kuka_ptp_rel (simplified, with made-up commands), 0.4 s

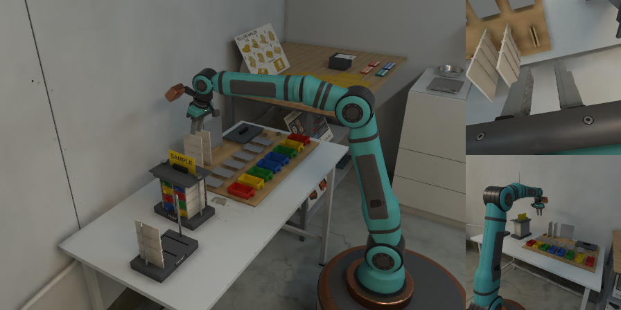R joints 11 12 80 -2 72 11, 830 -154 271, 26 -9 -96, 36 93 1, 26. Base. Camera 350 1400 1045, 18 -86 -48, -98 -20 -2

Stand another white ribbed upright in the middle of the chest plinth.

PTP_REL {A1 5.18, A2 3.48, A3 -1.74, A4 1.20, A5 -1.55, A6 -4.98}
